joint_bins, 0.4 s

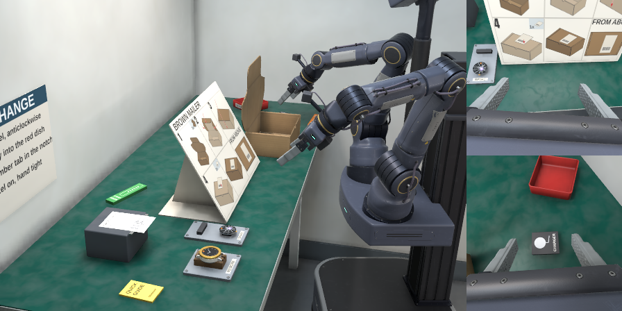R joints 79 -42 41 126 23 34 164, 349 -372 86, 53 -38 -76, -58 -81 0, 85. L joints 19 -12 -10 96 20 60 117, 412 386 170, 66 -27 -70, -37 -93 0, 110. Torso joints 280. Base. Camera 565 1830 766, 0 -92 -39, -100 0 0

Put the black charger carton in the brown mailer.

142 130 139 132 141 119 120 191 128 128 128 128 128 128 128 255 128 128 128 128
